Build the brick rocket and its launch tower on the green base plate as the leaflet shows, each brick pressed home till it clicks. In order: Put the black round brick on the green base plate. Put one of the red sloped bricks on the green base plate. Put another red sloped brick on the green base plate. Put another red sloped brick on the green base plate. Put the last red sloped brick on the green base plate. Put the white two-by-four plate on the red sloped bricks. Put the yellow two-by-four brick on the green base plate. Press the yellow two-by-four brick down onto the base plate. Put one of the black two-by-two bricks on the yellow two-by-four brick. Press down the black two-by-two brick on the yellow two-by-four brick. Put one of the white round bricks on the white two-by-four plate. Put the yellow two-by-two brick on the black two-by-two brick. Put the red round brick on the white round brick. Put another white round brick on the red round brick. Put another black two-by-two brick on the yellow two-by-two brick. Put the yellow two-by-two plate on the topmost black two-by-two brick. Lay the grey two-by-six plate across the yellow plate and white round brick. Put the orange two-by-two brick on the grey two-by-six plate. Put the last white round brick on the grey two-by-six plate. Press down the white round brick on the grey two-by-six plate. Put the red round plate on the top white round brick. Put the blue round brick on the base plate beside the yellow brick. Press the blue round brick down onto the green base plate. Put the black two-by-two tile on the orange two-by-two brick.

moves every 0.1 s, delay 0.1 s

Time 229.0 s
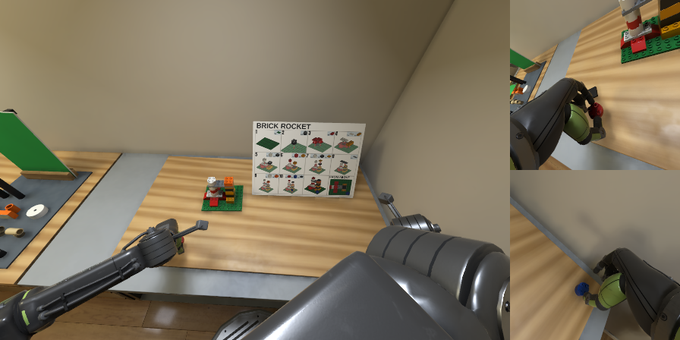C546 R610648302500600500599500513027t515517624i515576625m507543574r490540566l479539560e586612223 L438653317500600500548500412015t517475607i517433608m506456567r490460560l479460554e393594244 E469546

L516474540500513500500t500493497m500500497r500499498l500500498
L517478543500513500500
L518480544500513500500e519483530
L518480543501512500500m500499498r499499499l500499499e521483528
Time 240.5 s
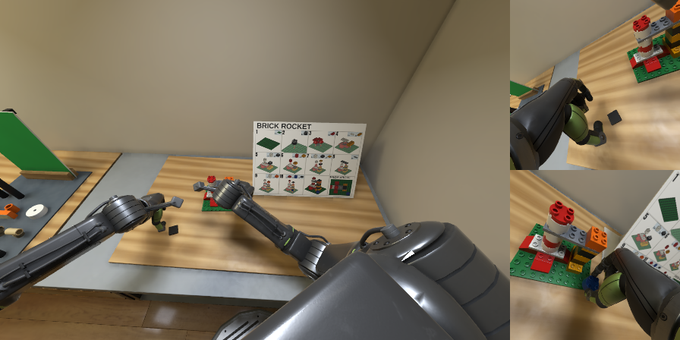C546 R487656351500600500527500596016t515524624i515566625m507545563r490543556l478542551e542630290 L426642329500600500530500405027t516483606i516424607m507457574r490460566l479461559e388583244 E469546

hold
Rt501511498i502489497
R502499499
Rt501509498i502491498
Rt501508498i501492498
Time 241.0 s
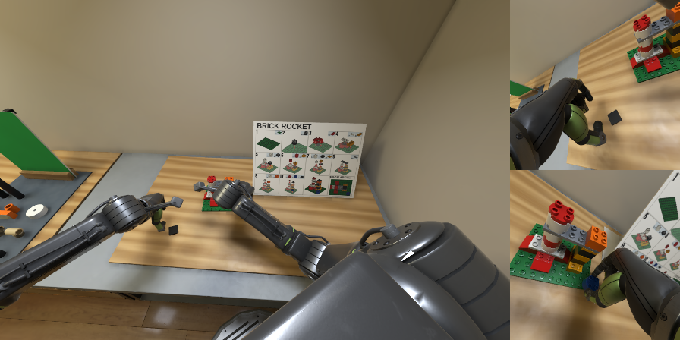C547 R487656351500600500527500596016t515524624i515566626m507545563r490543556l478542551e543630289 L426642329500600500530500405027t516483606i516424607m507457574r490460566l479461559e388583244 E469546

hold
hold
Rt500510498i501490498
R499501501500498500500t501512497i502489497
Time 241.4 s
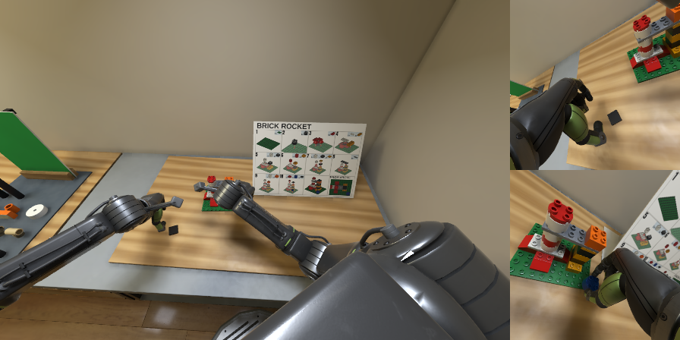C547 R487656351500600500527500596016t516524624i515566626m507545563r490543556l478542551e543630289 L426642329500600500530500405027t516483606i516424607m507457574r490460566l479461559e388583244 E469546

R497506505499497500500e502497507
R497507505498497500500t501511498e503496509
R499504502i501489497e502498505
R500501500t501512497i501488496
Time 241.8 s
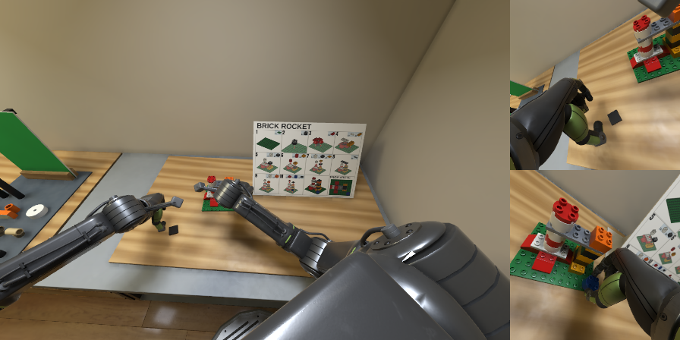C547 R486658352500600498524502597016t516524624i516566626m507545563r490543556l478542551e544630291 L426642329500600500530500405027t516483606i516424607m507457574r490460566l479461559e388583244 E469546

R500500499t501513497
R500500499i502488497
R500501500t501514497i502486497e502498504
R499501500t501516496i502485496e503498506
